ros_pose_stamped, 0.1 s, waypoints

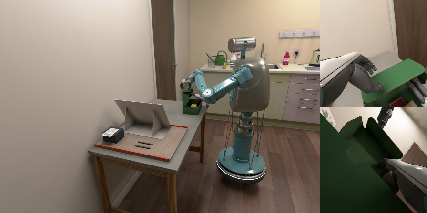R 531 -76 72, 84 -4 -54, 55 7 83, 96, tips 14 -36 106, 22 130 107, 4 129 109. L 555 41 241, 10 -41 -91, -99 0 -12, 40, tips 15 -19 125, 21 -74 125, 4 -74 125. Base. Camera 186 1810 771, 32 -87 -37, -95 -32 -6
right_pose: {position: {x: 0.5308, y: -0.0760, z: 0.0720}, orientation: {x: 0.605, y: 0.637, z: 0.312, w: 0.361}}
right_gripper: {position: 0.0960}
right_thumb: {thumb_x: 0.0143, thumb_y: -0.0361, thumb_z: 0.1058}
right_index: {index_x: 0.0216, index_y: 0.1300, index_z: 0.1068}
right_middle: {middle_x: 0.0039, middle_y: 0.1294, middle_z: 0.1093}
left_pose: {position: {x: 0.5550, y: 0.0410, z: 0.2413}, orientation: {x: 0.681, y: -0.700, z: 0.188, w: 0.108}}
left_gripper: {position: 0.0404}
left_thumb: {thumb_x: 0.0152, thumb_y: -0.0186, thumb_z: 0.1247}
left_index: {index_x: 0.0214, index_y: -0.0739, index_z: 0.1249}
left_middle: {middle_x: 0.0037, middle_y: -0.0741, middle_z: 0.1255}
base: {forward: 0.0000, left: 0.0000, turn_left: 0.000}

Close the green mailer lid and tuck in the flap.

right_pose: {position: {x: 0.5316, y: -0.0780, z: 0.0595}, orientation: {x: 0.605, y: 0.636, z: 0.312, w: 0.363}}
right_thumb: {thumb_x: 0.0183, thumb_y: -0.0490, thumb_z: 0.0929}
right_index: {index_x: 0.0215, index_y: 0.1301, index_z: 0.1075}
right_middle: {middle_x: 0.0037, middle_y: 0.1337, middle_z: 0.1078}
left_pose: {position: {x: 0.5701, y: 0.0410, z: 0.2336}, orientation: {x: 0.688, y: -0.695, z: 0.159, w: 0.136}}
left_gripper: {position: 0.0480}
left_thumb: {thumb_x: 0.0141, thumb_y: -0.0115, thumb_z: 0.1252}
left_index: {index_x: 0.0213, index_y: -0.0741, index_z: 0.1249}
left_middle: {middle_x: 0.0037, middle_y: -0.0749, middle_z: 0.1248}
base: {forward: -0.0001, left: -0.0003, turn_left: 0.000}
